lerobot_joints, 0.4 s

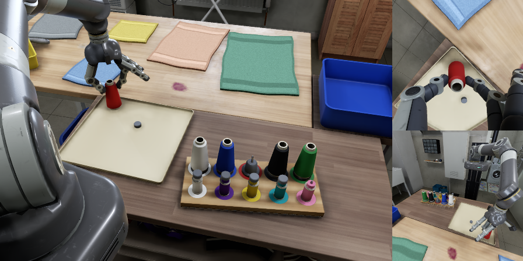R joints -47 80 -41 54 27 70 31, 698 343 917, 3 -2 -100, 76 -64 4, 34, tips 0 -31 176, 30 121 161, 0 25 178, -30 119 161. Torso joints 935. Base. Camera -98 -311 1620, 68 28 -68, 39 -92 0
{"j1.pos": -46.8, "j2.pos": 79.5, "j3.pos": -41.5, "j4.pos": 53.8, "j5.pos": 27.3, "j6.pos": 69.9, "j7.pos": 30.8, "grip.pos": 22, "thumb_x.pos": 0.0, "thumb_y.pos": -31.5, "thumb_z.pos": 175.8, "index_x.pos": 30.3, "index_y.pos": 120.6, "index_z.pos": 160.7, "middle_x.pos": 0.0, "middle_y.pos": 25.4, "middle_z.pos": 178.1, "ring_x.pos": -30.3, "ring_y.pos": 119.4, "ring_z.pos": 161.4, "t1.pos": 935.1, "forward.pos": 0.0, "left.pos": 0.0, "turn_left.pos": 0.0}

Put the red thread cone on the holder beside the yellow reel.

{"j1.pos": -47.3, "j2.pos": 77.1, "j3.pos": -41.4, "j4.pos": 57.1, "j5.pos": 27.0, "j6.pos": 69.4, "j7.pos": 29.5, "grip.pos": 12, "thumb_x.pos": 0.0, "thumb_y.pos": -16.5, "thumb_z.pos": 171.8, "index_x.pos": 30.3, "index_y.pos": 106.3, "index_z.pos": 170.5, "middle_x.pos": 0.0, "middle_y.pos": 4.4, "middle_z.pos": 171.1, "ring_x.pos": -30.3, "ring_y.pos": 106.8, "ring_z.pos": 169.7, "t1.pos": 935.2, "forward.pos": 0.2, "left.pos": 0.0, "turn_left.pos": 0.0}
